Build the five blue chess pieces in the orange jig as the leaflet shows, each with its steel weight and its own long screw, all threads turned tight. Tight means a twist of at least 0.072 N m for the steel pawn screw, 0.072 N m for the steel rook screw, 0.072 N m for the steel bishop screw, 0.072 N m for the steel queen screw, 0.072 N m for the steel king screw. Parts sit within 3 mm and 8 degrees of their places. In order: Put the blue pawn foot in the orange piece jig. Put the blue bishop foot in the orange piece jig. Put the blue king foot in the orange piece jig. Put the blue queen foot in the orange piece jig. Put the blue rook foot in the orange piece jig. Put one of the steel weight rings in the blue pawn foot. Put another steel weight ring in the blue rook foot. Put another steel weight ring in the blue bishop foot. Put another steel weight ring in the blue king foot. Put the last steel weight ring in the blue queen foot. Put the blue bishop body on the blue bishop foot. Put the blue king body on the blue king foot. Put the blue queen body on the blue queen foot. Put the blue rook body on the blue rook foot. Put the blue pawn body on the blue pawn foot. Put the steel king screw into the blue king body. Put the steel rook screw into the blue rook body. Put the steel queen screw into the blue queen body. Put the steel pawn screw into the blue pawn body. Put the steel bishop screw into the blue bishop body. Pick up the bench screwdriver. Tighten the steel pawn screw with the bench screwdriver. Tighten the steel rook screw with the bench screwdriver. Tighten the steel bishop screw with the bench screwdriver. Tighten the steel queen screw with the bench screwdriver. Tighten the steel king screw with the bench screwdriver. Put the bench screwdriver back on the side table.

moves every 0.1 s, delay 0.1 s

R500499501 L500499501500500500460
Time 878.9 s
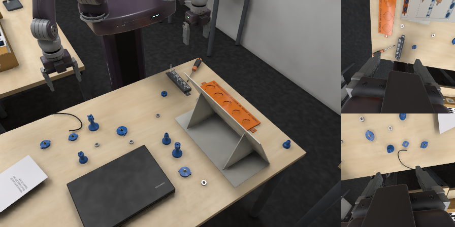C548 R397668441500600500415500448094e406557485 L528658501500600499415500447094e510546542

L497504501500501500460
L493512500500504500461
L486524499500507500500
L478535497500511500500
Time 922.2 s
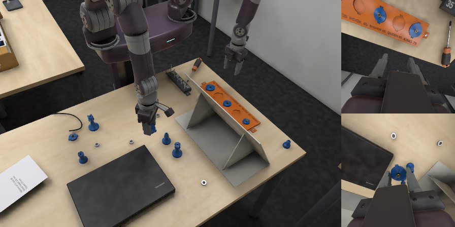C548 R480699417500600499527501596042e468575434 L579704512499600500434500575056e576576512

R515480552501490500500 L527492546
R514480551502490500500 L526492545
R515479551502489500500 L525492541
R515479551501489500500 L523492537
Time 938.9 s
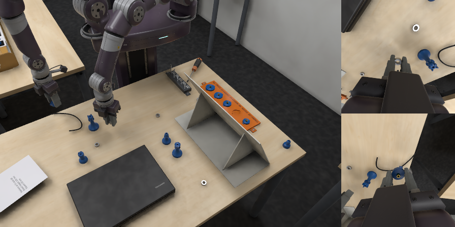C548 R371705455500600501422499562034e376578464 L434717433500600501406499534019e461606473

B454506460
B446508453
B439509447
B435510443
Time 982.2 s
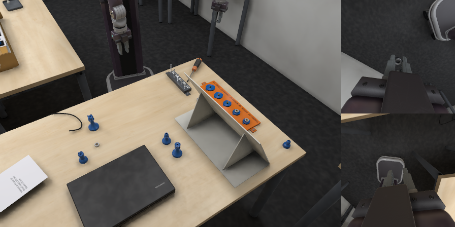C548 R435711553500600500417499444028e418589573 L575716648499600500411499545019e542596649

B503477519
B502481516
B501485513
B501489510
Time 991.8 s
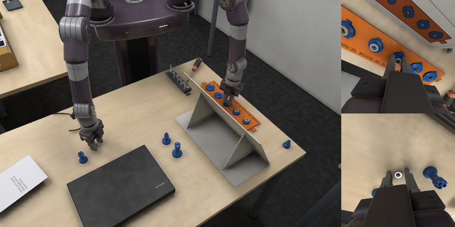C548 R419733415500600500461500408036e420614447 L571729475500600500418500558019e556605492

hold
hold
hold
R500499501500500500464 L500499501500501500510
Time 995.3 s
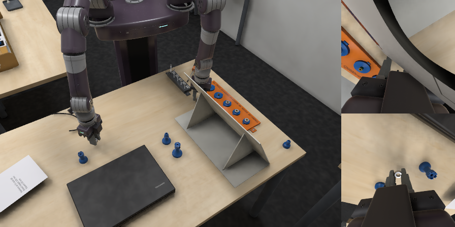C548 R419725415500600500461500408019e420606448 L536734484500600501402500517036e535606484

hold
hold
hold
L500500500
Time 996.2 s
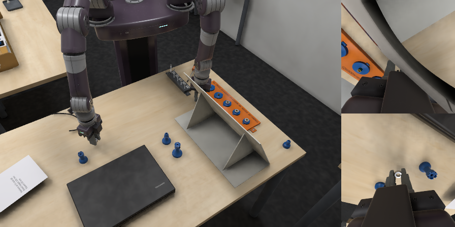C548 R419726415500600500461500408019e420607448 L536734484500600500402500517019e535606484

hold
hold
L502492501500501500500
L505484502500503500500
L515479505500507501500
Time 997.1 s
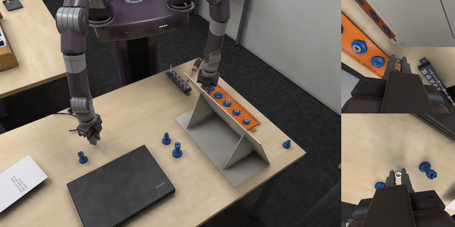C548 R419726415500600500461500408019e420607448 L549724487499600500407500538019e548596492

L534492506500516499500
L522498503500510499500
L511503501
L504503500500502500500
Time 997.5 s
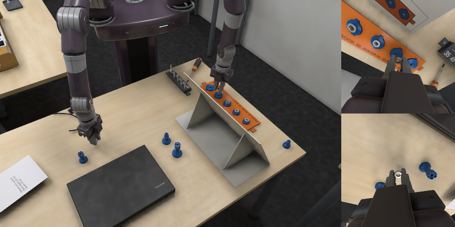C548 R419725415500600500461500408019e420607448 L561722490500600500417500555019e556595496

hold
hold
hold
hold
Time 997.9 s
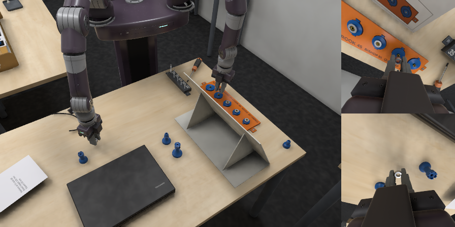C548 R419725415500600500461500408019e420606448 L562723489500600500417500556019e556595495

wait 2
L500506501
L500512502
L500513501
L500510501
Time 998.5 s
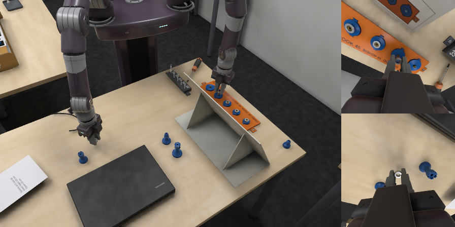C548 R419725415500600500461500408019e420606448 L562726490499600500417499556019e557600495

L500508500
L500506501
L500504501
hold
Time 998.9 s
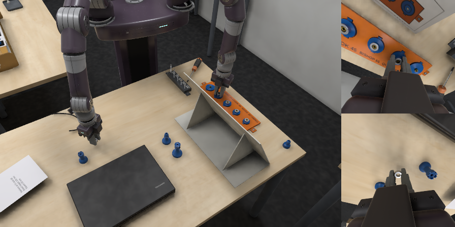C548 R419725415500600500461500408019e420606448 L562730489500600500417500556019e556603495

hold
hold
L499499501500500500510
L499499501500500500509
hold
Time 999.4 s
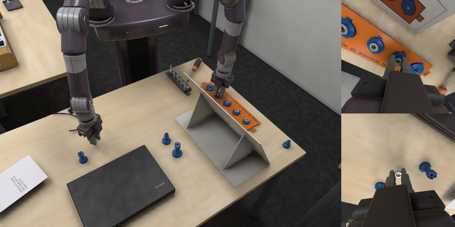C548 R419725415500600500461500408019e420606448 L562730489500600500417500556028e556603495

hold
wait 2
R507499508500499500500 L501492503
R516498518500498500500 L503485507
R527497529500496500500 L510481518
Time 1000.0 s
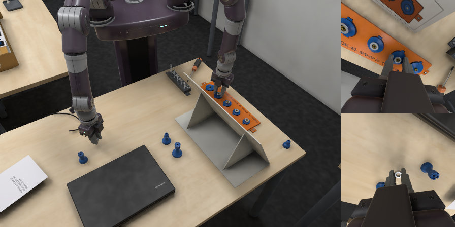C548 R422725418500600500462500407019e423605448 L562727490500600500417500556028e557600496

R536497539500495500500 L517481530
R540497543500495500500 L522480539
R541497544501495499500 L525480543
R541498543501494499500 L525479544
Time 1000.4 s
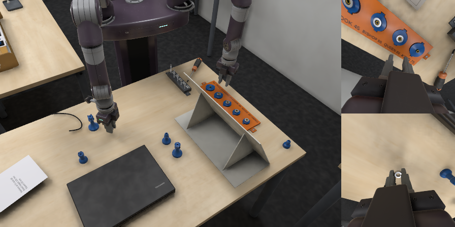C548 R438724434499600500469500405019e435600453 L571719505500600499417500556028e564592510

R541498544501494499500 L526478544
R541497544500494499500e537495523 L526478544e510488522
R540497543500495500500e535497531 L526478544e505490520
R538498540501495500500 L525478542
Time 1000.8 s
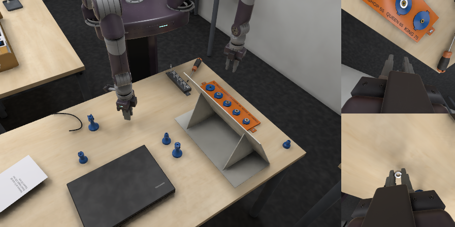C548 R455724452500600500477500403019e451597462 L581710523500600501417500556028e572583526

R535498537501495500500 L524479539
R531498532500495500500 L520483533
R526498524500496500500 L515487525
R522498519500497500500 L511490519
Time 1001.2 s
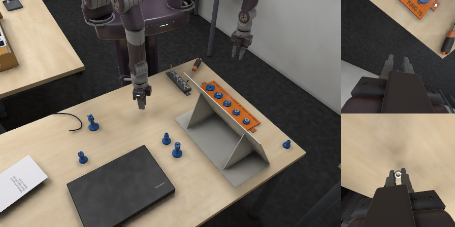C548 R469723466499600500483500401019e464597472 L589704537500600500417500556028e580576538

R522498518500498499500 L510490517
R529498523500497500500 L509491516
R539497529501495500500 L508492514
R548497532501494500500e538499530 L506494510e499498507
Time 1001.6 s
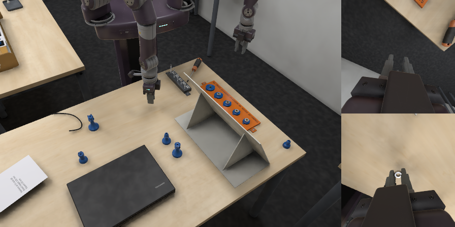C548 R481723475499600500488500401019e475596480 L593700544500600501417500556028e580574544

R552497530500494499500e538499530 Le499499505
R553497527500494499500e533500530 L500498501e499500501
R555497525500494500500e525502531
R557496523500494500500e519505530
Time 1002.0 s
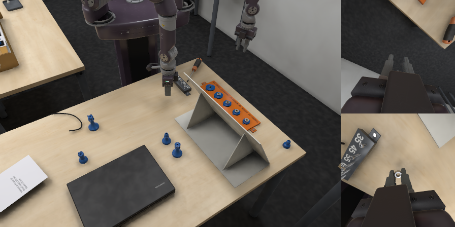C548 R502722487499600500497500400019e489596493 L594700544500600500417500556028e580573545

R557497522500495499500e516510526 Le500501500
R556497520501495499500
R556497519501494499500
R557497519500494499500
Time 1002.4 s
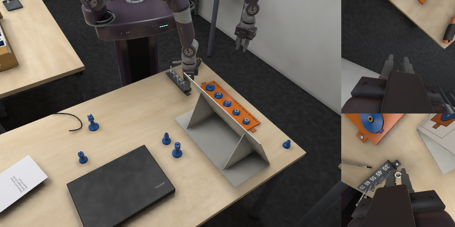C548 R526721495499600500505500400019e496601503 L594700545500600500417500556028e579573545

R557497518500495499500
R552497517500495499500
R545498515500496499500
R531501510500497498500
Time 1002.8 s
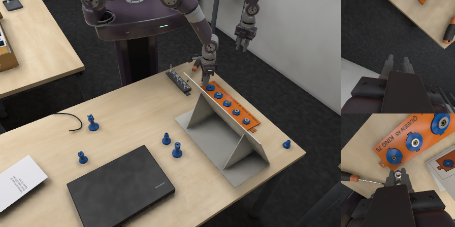C548 R548720502498600500512500401019e500613509 L594700545500600500417500556028e579573545

R517505505
R507505502501499499500
hold
hold
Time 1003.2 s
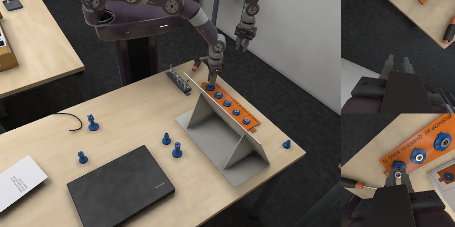C548 R553722504499600501514501401019e501619510 L594700544500600500417500556028e579573545

hold
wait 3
L498499500
R498499500
hold
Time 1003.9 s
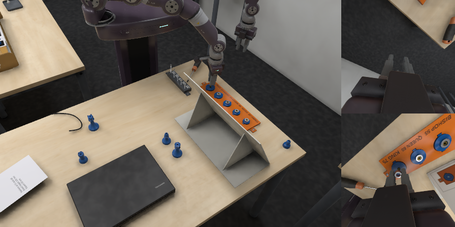C548 R553722504499600501514501401019e501618510 L594700544500600500417500556028e579573545

hold
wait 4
R498506500
R498512499
R497513499
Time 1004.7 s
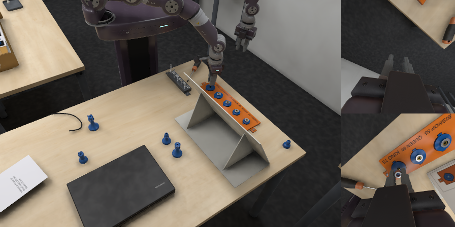C548 R552724503499600501514501401019e501621510 L594700544500600500417500556028e579573545

R498510500
R498508500
R499507500
hold
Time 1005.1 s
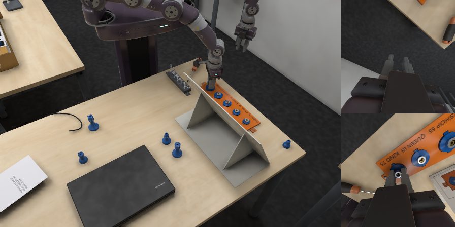C548 R552729503499600501513501401019e500625510 L594700544500600500417500556028e579573545

hold
R499499501
hold
R498499501500500500510
R499499500500500500509
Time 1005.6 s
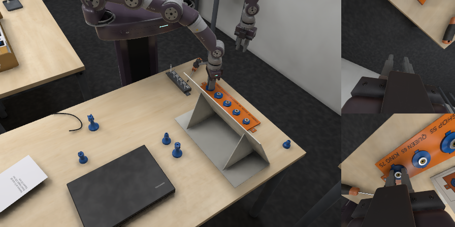C548 R552729503499600501514501401019e500626510 L594700544500600500417500556028e579573545

R499499500
hold
hold
hold
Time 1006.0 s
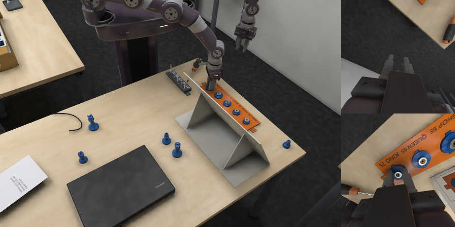C548 R552729503499600501513501401028e500626510 L594700544500600500417500556028e579573545

R497491500 L492503495500500500532
R494483499 L483508489
R484479495 L471514481
R472481491 L463518475
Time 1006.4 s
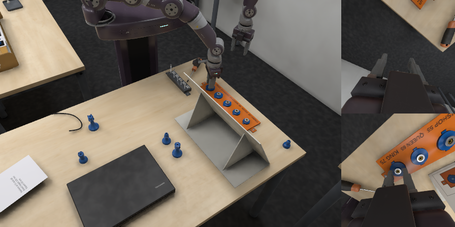C548 R549724502500600501513501401028e500617509 L588703540499600500417500556060e580576540

R460486488 L457518472
R450491485500499500540 L453516470500501500500
R445493483 L452512470
R444494482 L452508470499501500500
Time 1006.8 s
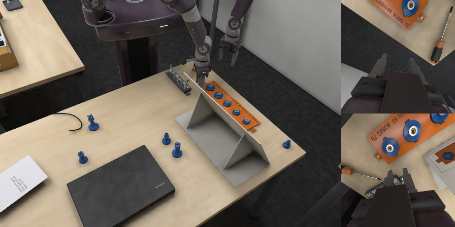C548 R531720496501600501514501401028e496602504 L570710528500600501418499557060e578583522

R444494483 L452505470
R445495484e489480481 L452503470e486507471
R446494483500499501500 L452502470
R445494482 L451502469500501500500
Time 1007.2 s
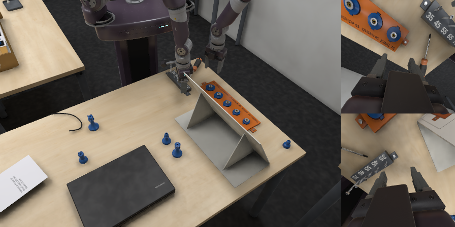C548 R509718489501600501515501401068e490593495 L550713515500600500418500557060e565588500

R445495480 L450502468
R446495480 L451502469
R446495480500499501500 L452502470
R446495480 L452502470500501501500
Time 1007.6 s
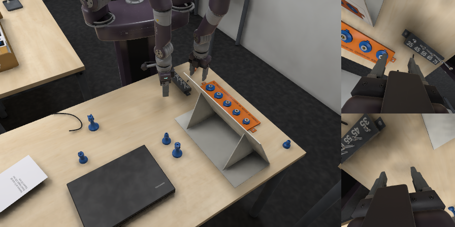C548 R487715481500600500516500401068e480589485 L530714501500600500419500558060e536590481

R448495478 L452502470
R450495476 L453502469
R449495475 L453502467499501500500
R449494475 L454502466
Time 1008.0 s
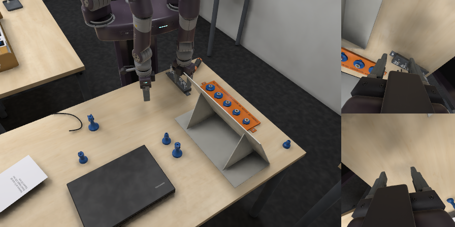C548 R465713471500600501516501401068e465586470 L511715488501600501419500559060e509588477

R450494474499499501500 L459502462
R451495474 L465501457
R452495473 L472501451500501501500
R452495473 L479501449
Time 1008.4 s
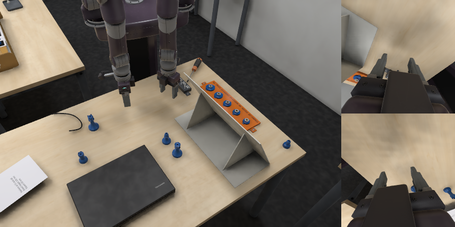C548 R444711460500600501517501401068e445584459 L495716471500600501420500560060e496589478

R452494473499499501500 L485500447
R451494473 L487500445
R453495474e454498499 L492499444499501500500e500509496
R454496475e459500506 L496498444e502511497
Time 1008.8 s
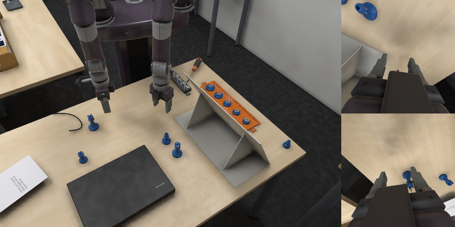C548 R423709448500600501518501402068e424582456 L490716448500600501420499560060e495595475

R462497480 L503496446
R470499486 L509495448
R481503490 L511495456
R491506494 L510497467
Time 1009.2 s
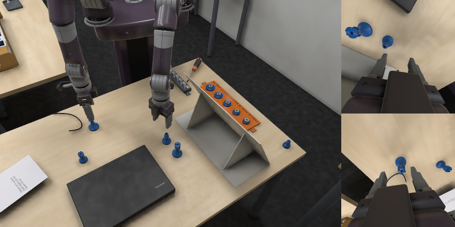C548 R410709442500600500518500402068e413583456 L492715426500600502421499561060e498605473

R497505499500499500500 L507502481
L503506492
L501506498
hold
